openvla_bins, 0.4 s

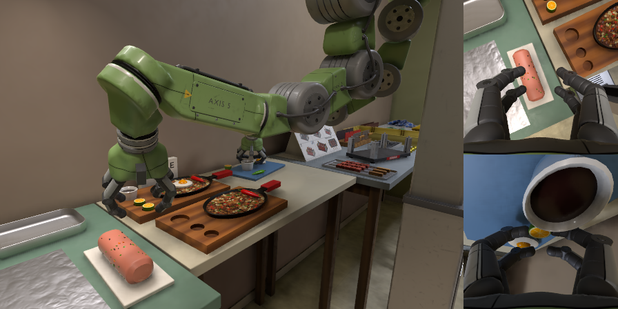R 88 32 1312, 1 73 69, -100 -2 5, 27, tips 18 -23 130, 18 21 130, -18 17 128, -18 -17 128. L -174 90 545, -19 73 66, 93 -7 35, 49, tips 18 33 147, 18 -33 147, -18 -33 147, -18 33 146. Base. Camera 365, 1 -97 -23

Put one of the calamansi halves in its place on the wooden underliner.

127 109 119 128 128 128 21 128 131 127 128 124 127 128 124 127 128 132 128 128 128 128 128 128 128 100 128 128 128 128 128 128 128 128 128 128 128 128 128 128 128
